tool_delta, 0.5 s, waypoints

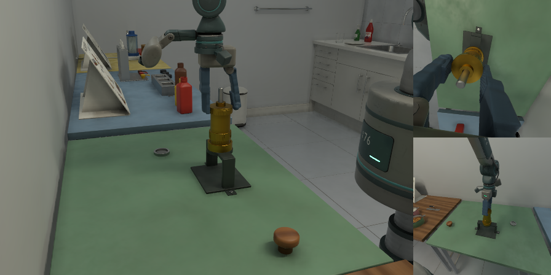R 7 248 842, 0 100 -1, -99 0 -17, 57. Base. Camera 443, 0 36 93, 100 0 0

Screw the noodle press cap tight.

R491499500500499537490 B500500500
